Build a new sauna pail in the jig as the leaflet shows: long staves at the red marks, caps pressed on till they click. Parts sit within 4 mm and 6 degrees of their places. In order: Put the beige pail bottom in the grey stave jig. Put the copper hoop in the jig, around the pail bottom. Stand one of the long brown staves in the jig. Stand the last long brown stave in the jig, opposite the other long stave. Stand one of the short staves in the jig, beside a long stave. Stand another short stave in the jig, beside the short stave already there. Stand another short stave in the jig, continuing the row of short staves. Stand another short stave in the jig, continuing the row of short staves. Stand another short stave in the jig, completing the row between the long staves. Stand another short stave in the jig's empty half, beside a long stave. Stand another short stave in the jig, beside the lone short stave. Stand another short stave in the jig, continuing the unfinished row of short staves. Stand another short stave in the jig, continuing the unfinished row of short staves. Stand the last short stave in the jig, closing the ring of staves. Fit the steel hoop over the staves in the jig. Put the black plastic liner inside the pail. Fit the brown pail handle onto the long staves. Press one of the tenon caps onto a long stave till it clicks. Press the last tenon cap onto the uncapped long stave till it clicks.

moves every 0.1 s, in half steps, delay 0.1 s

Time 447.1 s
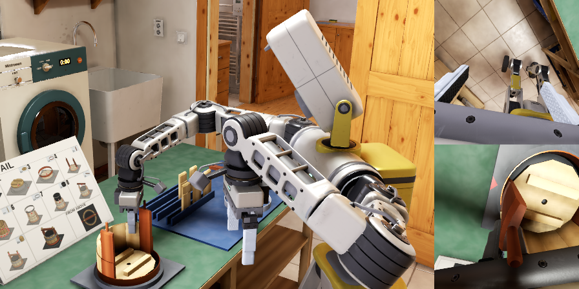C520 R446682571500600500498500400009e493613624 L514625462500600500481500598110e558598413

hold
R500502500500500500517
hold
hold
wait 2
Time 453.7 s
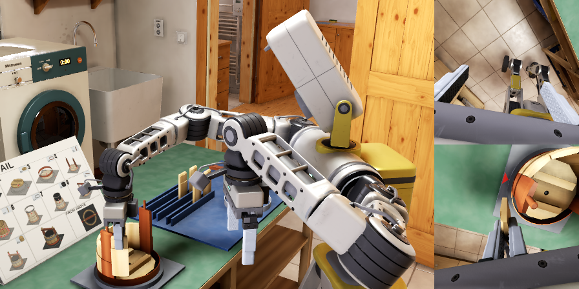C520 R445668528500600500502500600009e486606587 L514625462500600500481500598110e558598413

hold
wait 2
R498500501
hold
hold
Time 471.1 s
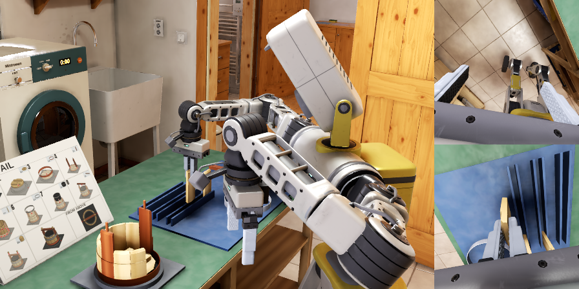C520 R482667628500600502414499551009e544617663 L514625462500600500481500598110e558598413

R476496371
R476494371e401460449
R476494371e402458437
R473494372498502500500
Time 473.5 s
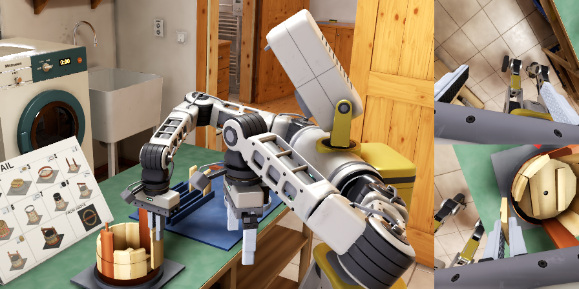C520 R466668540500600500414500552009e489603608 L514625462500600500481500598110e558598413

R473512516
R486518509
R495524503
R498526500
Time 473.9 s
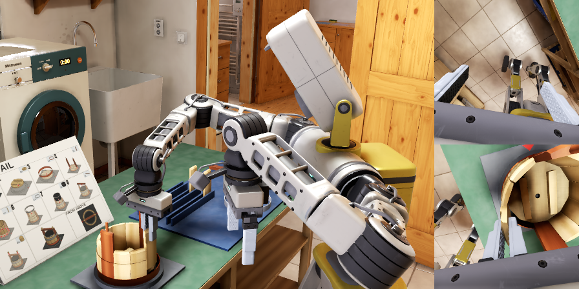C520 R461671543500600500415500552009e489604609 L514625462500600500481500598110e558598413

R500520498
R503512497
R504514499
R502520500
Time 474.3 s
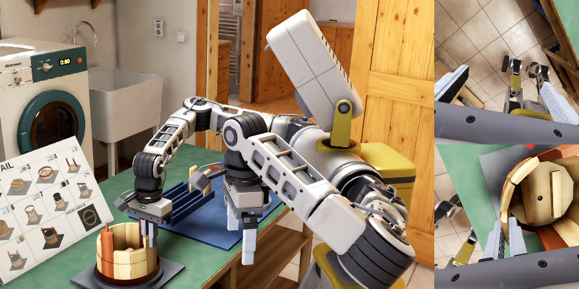C520 R461675543500600500415500552009e488607608 L514625462500600500481500598110e558598413

R500526502
R498528500
R500522500
R500516500
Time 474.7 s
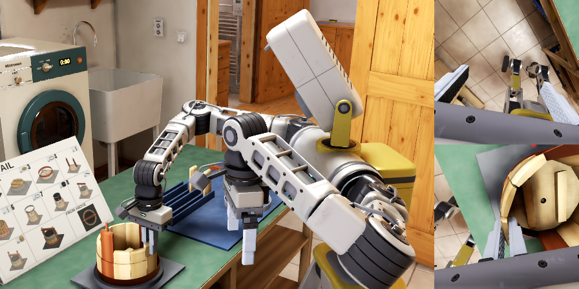C520 R461681543500600500415500552009e488609608 L514625462500600500481500598110e558598413

hold
R500502500
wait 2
R500500500500500500517
hold
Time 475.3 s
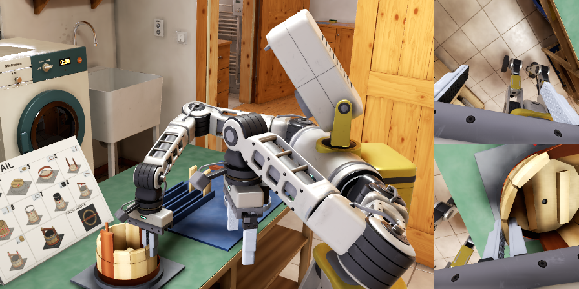C520 R461682543500600500415500552009e488610608 L514625462500600500481500598110e558598413

hold
hold
R500488500
R500468500
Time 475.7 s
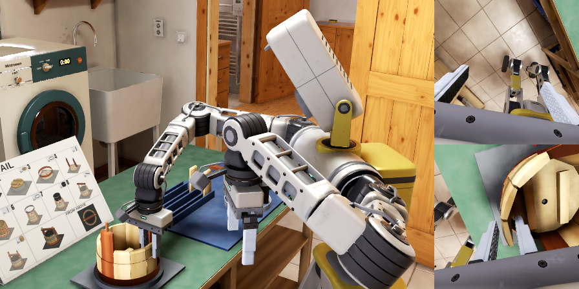C520 R461682543500600500415500552026e488610608 L514625462500600500481500598110e558598413

R507452512
R522452536e518468545
R540464565500500500503e528472571
R557484594e542486597
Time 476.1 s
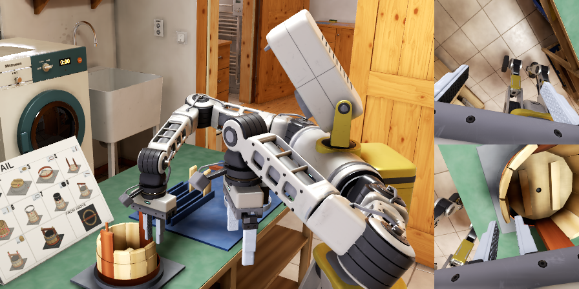C520 R464672548500600500414500552026e490605612 L514625462500600500481500598110e558598413

R566496609
R569500614
R569502615500500498503
R564502616
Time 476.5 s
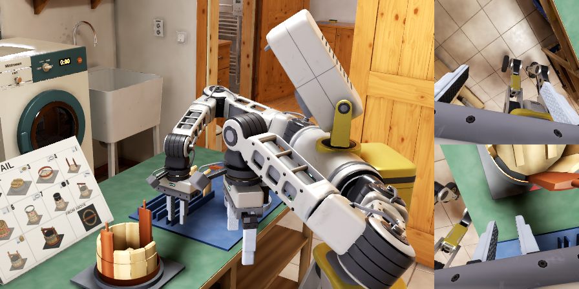C520 R479671571499600500415500552032e502604635 L514625462500600500481500598110e558598413

R559500619
R550500623
R539502627
R528502630
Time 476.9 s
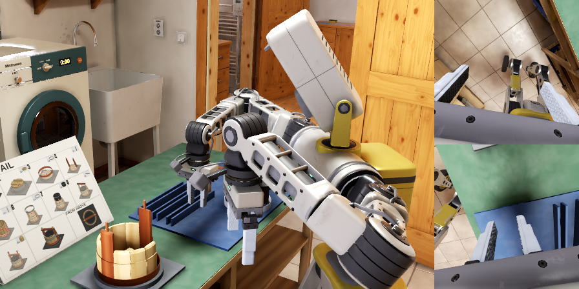C520 R491671597500600499414500552032e526611657 L514625462500600500481500598110e558598413

R515500633502500499503
R504500635e599540516
R494502634e580534509
R482502634e551524502
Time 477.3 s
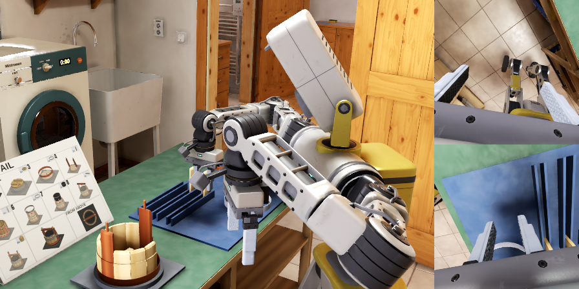C520 R493671626500600500415500552035e552620665 L514625462500600500481500598110e558598413

R476500634
R471500635
R470500631
R471500627
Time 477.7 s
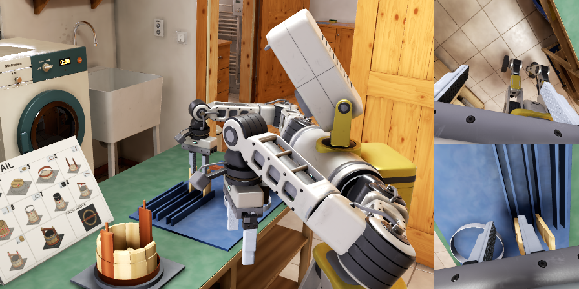C520 R488671654501600500415501552035e559623665 L514625462500600500481500598110e558598413

R475500609e480496499
R483500580
R488500549
R494500523
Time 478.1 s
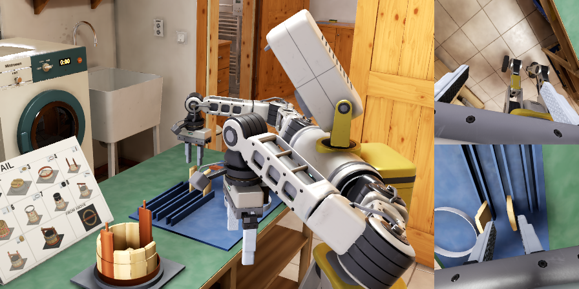C520 R484671674500600500415501552035e555622665 L514625462500600500481500598110e558598413

hold
hold
R498500500
hold
R500504500
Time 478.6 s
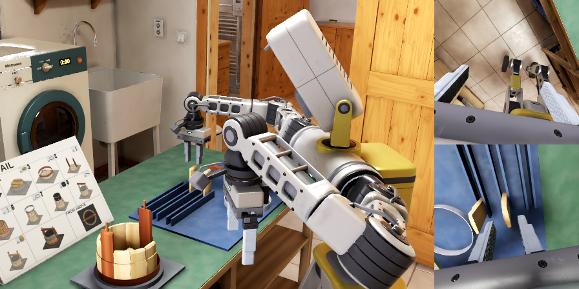C520 R483671675500600500415500552035e554622665 L514625462500600500481500598110e558598413

R500522500
R500542498
R500552498500500502500
R500550500
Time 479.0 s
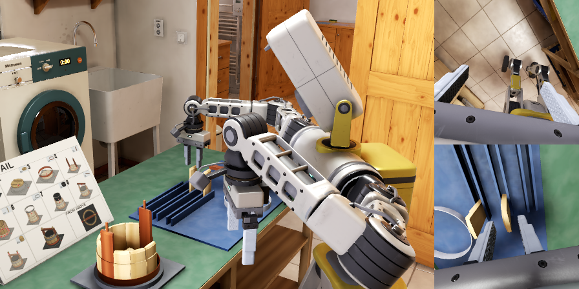C520 R483674675500600501415500552035e554621665 L514625462500600500481500598110e558598413

R500530500
R500510500500500500465
hold
hold
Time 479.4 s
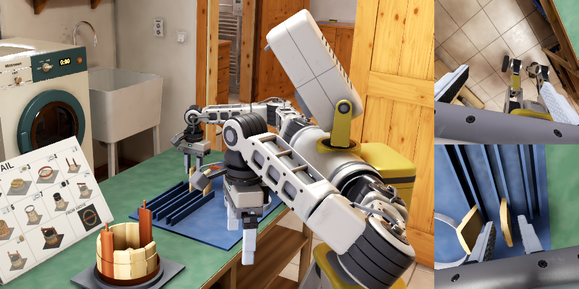C520 R483683675500600500415499552029e555621665 L514625462500600500481500598110e558598413

hold
R500496500
R500476500
R499454498
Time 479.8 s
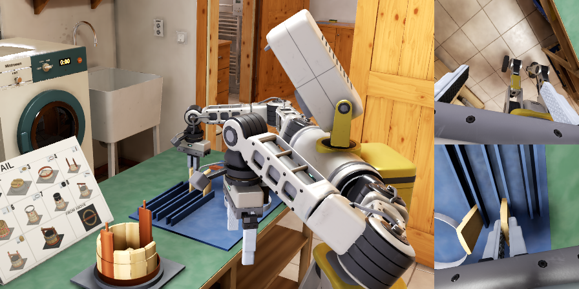C520 R483683675500600500415500552009e555621665 L514625462500600500481500598110e558598413

R498434491500498500500
R497428477500496500500e496504499
R493452435500492500500e490502500
R487484392500488500500e486498499
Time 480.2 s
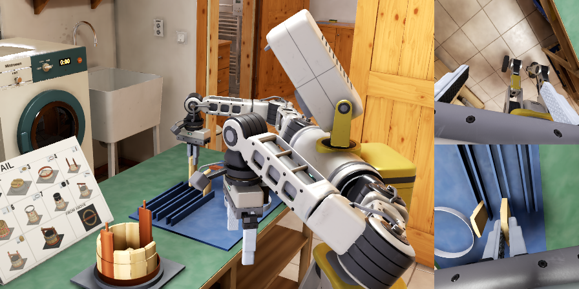C520 R483670673499600500414499551009e555622665 L514625462500600500481500598110e558598413

R486500371499484498500
R486500365498484500500
R486500365498484500500
R484500364498484500500
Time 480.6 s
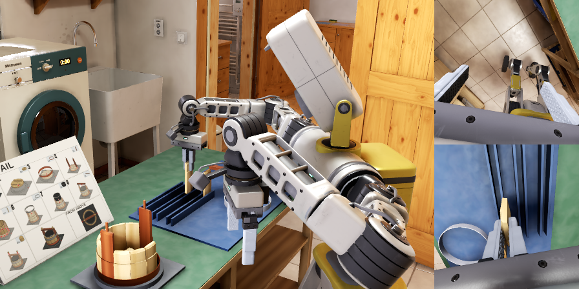C520 R480668647500600501409499541009e550620664 L514625462500600500481500598110e558598413

R484502364498484500500
R486502363498484500500
R486500365498482500500e412466464
R486500365498482500500e405462452
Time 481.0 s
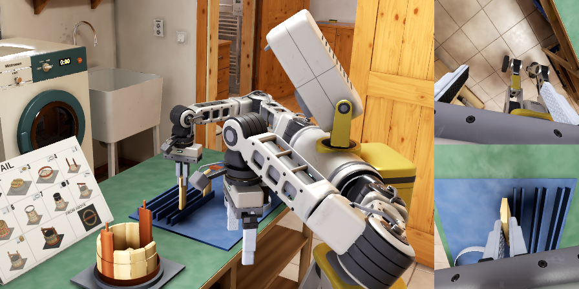C520 R477668618500600500405500530009e535614661 L514625462500600500481500598110e558598413

R484498364500484500500e405462444
R486500365500484500500e402470429
R484500364498484500500e407474418
R483500366498484501500e414476407
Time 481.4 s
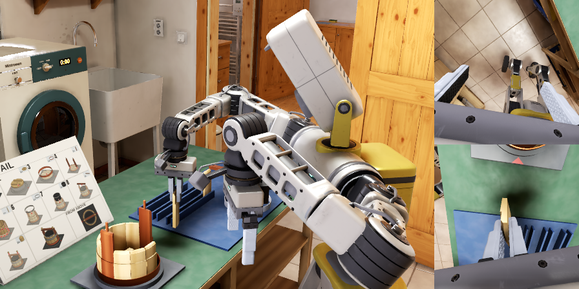C520 R474667592500600501402500519009e514606648 L514625462500600500481500598110e558598413

R484500371498484501500e423482401
R485500377498486500500e435488402
R489502403498490500500
R491500434498492501500
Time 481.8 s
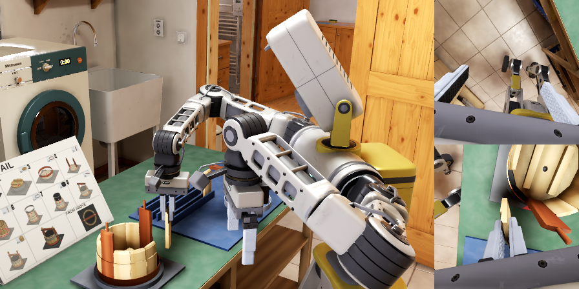C520 R470668561500600500400500506009e497602627 L514625462500600500481500598110e558598413

R495498468
R498500489500498500500
hold
hold
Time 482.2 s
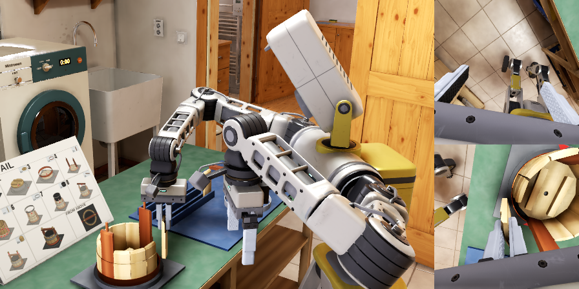C520 R470668552500600500400500502009e493602619 L514625462500600500481500598110e558598413

R481504504
R464510504
R468516503
R484518500
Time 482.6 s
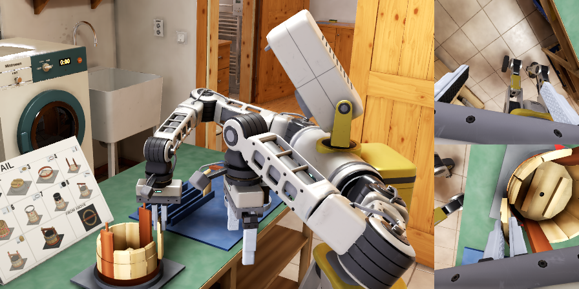C520 R466669552500600500400500502009e492603618 L514625462500600500481500598110e558598413

R494522501
R498526500
R500520498
R504514499
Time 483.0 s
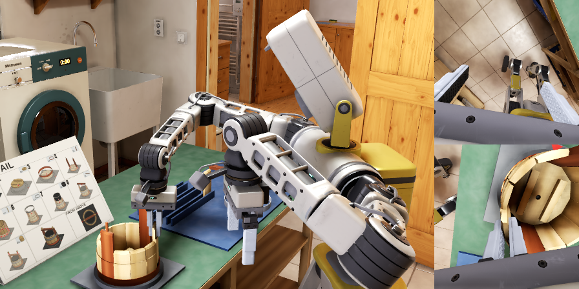C520 R463673552500600500400500502009e491606617 L514625462500600500481500598110e558598413

R504514501
R501520502
R498526500
R498528500
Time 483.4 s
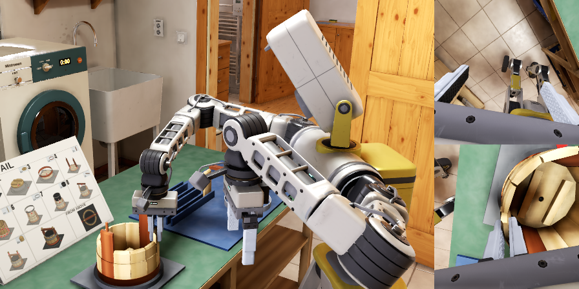C520 R464677552500600500400500502009e491607617 L514625462500600500481500598110e558598413

R500522500
R498514500
R498508500
hold
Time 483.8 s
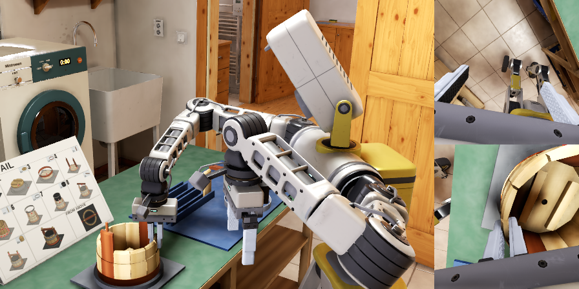C520 R464682552500600500400500502009e491610617 L514625462500600500481500598110e558598413

hold
R500502500500500502517
hold
hold
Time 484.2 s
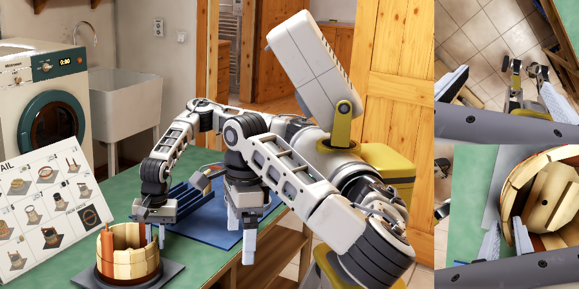C520 R464682552500600500400500502026e491610617 L514625462500600500481500598110e558598413

hold
R500488500
R500468500
R505450512500512500500
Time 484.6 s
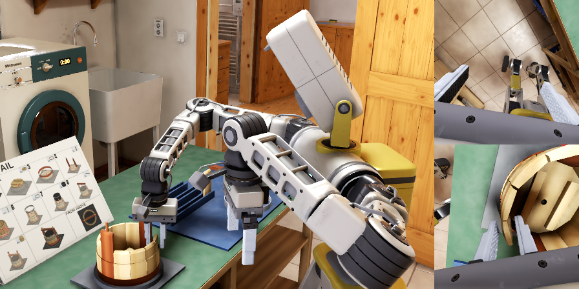C520 R464681552500600500400500502026e491609617 L513625462500600500481500598110e558598413

R515440530500530500500e519462531
R529446557500554500503
R544460583500580498500
R550470599500594498500
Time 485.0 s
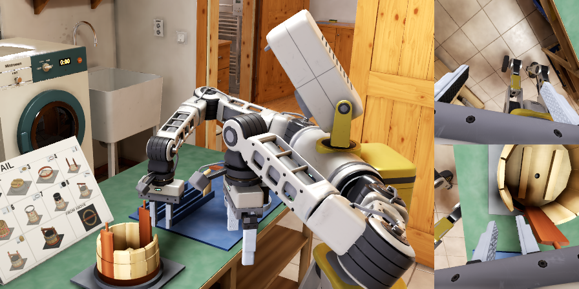C520 R467670559499600500403499524029e495603624 L514625462500600500481500598110e558598413

R553474603500598500500
R553474603500600500503
R551476605500600498500
R546482606500600498500
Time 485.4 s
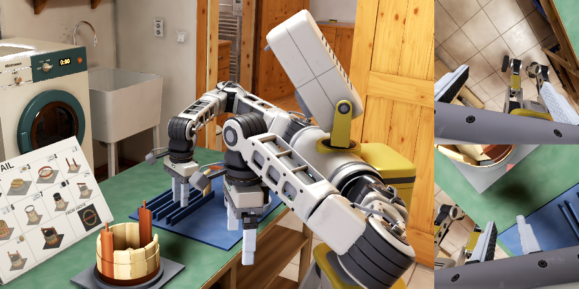C520 R478664580499600499443500582032e511603645 L514625462500600500481500598110e558598413

R542486607500600498500
R536492607500600498500
R531498608500600498500
R528504612502600499503
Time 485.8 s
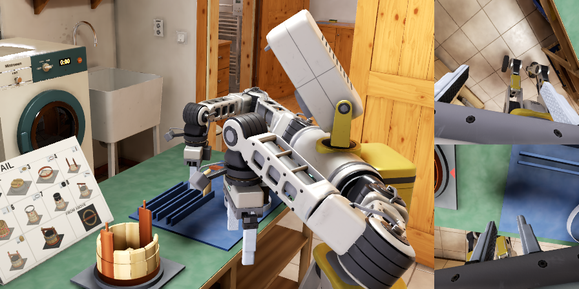C520 R487660603499600499514501599032e533612660 L514625462500600500481500598110e558598413

R524508613502600499500
R518514613500600498500e582550510
R513520616500600498500e569548502
R509526615502600499500
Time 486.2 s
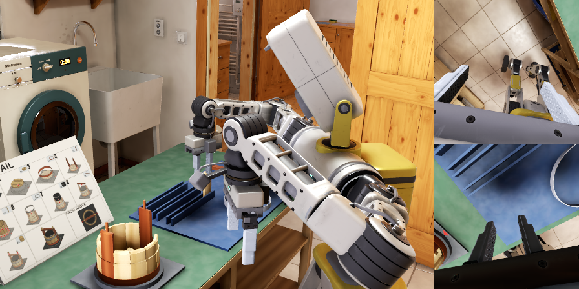C520 R493662630499600499583501555035e553622665 L514625462500600500481500598110e558598413

R509528617502600499500
R507528617502598500500e540522495
R508528613502594500500e526516496
R505524596502580499500e517508498
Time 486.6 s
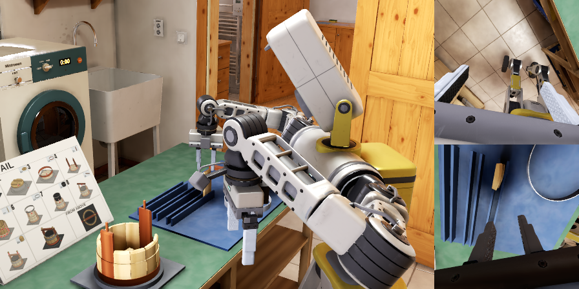C520 R495668655499600499599501485035e564629664 L514625462500600500481500598110e558598413

R505516571502560499500e504504499
R502510542502536500500
R502504519500514500500
hold
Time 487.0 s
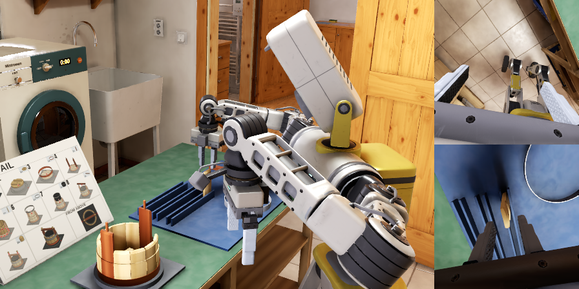C520 R496672668500600500586500448035e567630664 L514625462500600500481500598110e558598413

R498500500502500500500
R498500500502500500500
R500500500
R500512500
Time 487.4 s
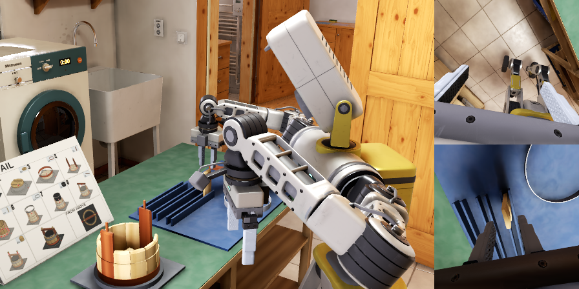C520 R496672668500600500585500448035e567630664 L514625462500600500481500598110e558598413

R500534500
R500548500
R500552498
R500540498
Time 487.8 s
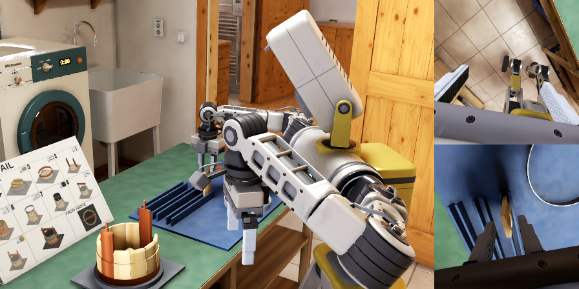C520 R496679668500600500586500448035e567630664 L514625462500600500481500598110e558598413

R500518500
R500504502500500500465
hold
hold
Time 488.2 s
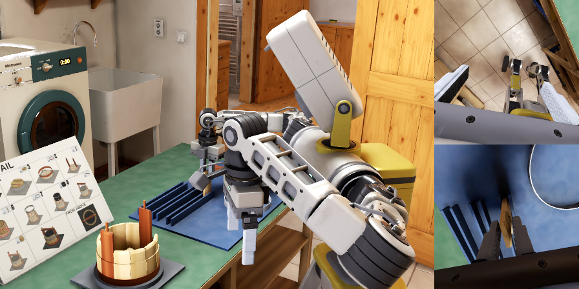C520 R496683668500600500586500448009e568630664 L514625462500600500481500598110e558598413

hold
R498486500e500508498
R498466500
R499444496500498500500
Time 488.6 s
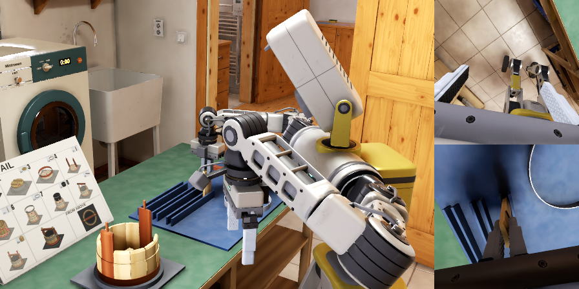C520 R495681668500600500586500448009e567630664 L514625462500600500481500598110e558598413

R497428489502496500500
R490438458500488500500
R476468414500476500500
R466492385500466500500
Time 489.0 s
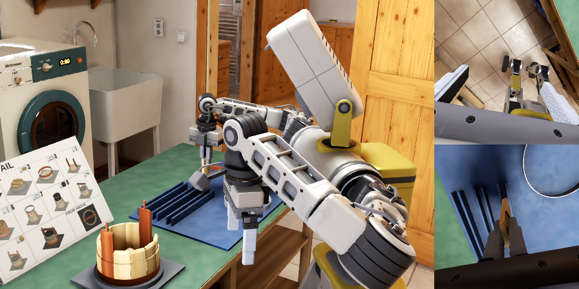C520 R494668661499600500589501454009e565628664 L514625462500600500481500598110e558598413

R465500374498464500500
R463500372498464500500
R464502370498462500500
R464502370498462500500
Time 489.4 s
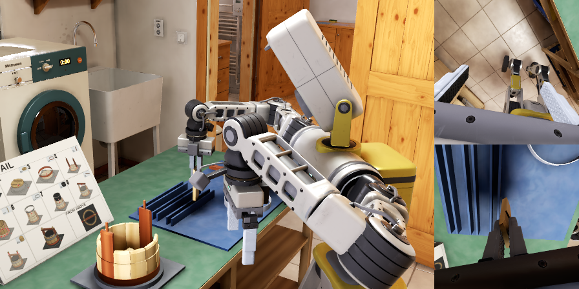C520 R487668638500600501597500476009e553622665 L514625462500600500481500598110e558598413

R464500370498462500500
R464500370498462500500
R464500370498464500500
R462500369500464502500e390456434
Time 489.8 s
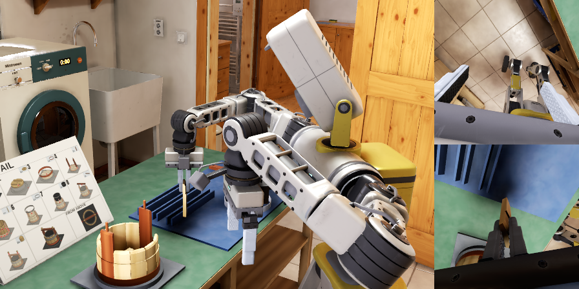C520 R478668606501600501600499508009e531612659 L514625462500600500481500598110e558598413

R462500369498462501500e396456421
R463498372498462500500
R464500376498464500500
R468500393500470502500
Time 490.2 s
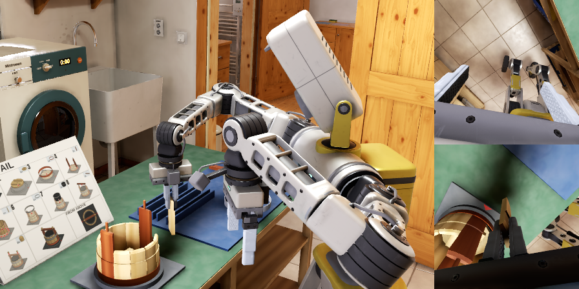C520 R471668579501600501594499535009e508604643 L514625462500600500481500598110e558598413

R476500422500478502500
R485500453498486501500
hold
R499500496
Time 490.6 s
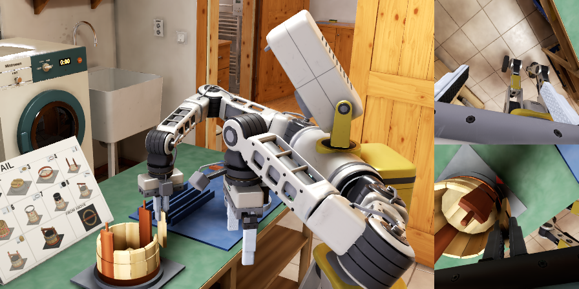C520 R466668564500600500588500548009e498602628 L513625462500600500481500598110e558598413

hold
R500500500
R492502498
R478506490
R472510487
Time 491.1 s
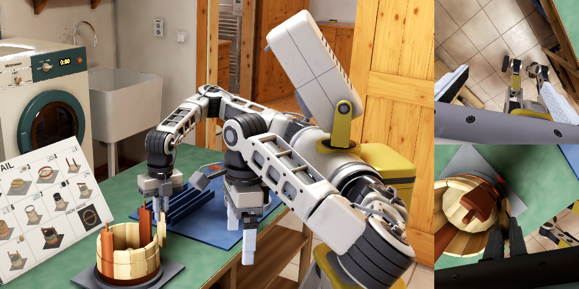C520 R466668564500600500588500548009e497602628 L514625462500600500481500598110e558598413

R480516489
R489520495
R496526499
R500524500
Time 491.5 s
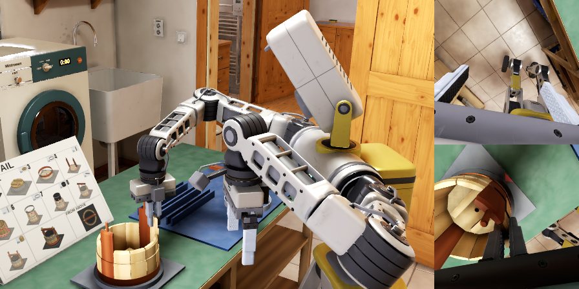C520 R461671562500600500588500548009e495604624 L514625462500600500481500598110e558598413

R502516500
R504512501
R502518500
R500524500
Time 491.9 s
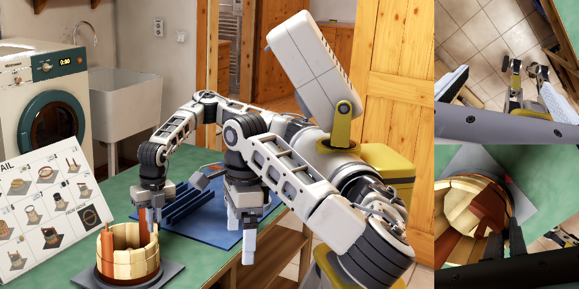C520 R462675562500600500588500548009e495606624 L514625462500600500481500598110e558598413

R500528500
R500524500
R500518500
R500510500
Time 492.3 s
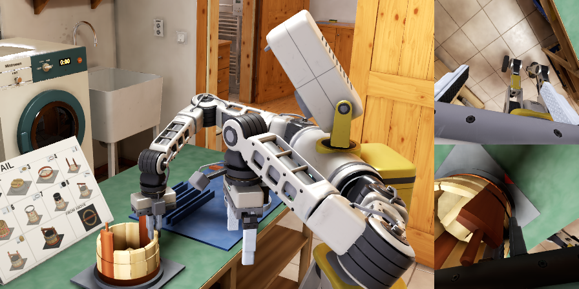C520 R462681562500600500588500548009e494608624 L514625462500600500481500598110e558598413

hold
hold
hold
R500500500500502500517
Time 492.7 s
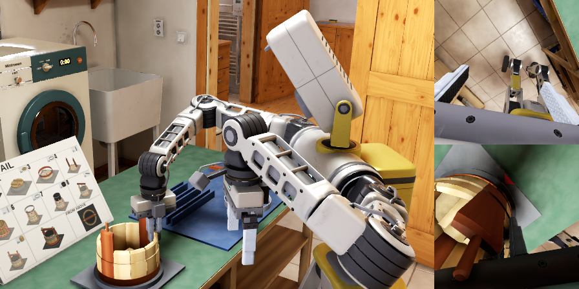C520 R462682562500600500588500548009e494609624 L514625462500600500481500598110e558598413

hold
hold
hold
R500490500
R500470500
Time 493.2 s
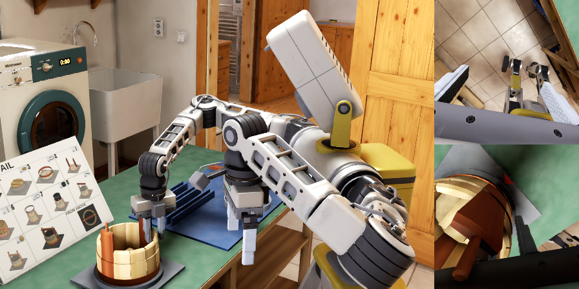C520 R462682562500600500588500547026e494609624 L514625462500600500481500598110e558598413

R500440500e506466501
R500410500
R500390500
R501382502
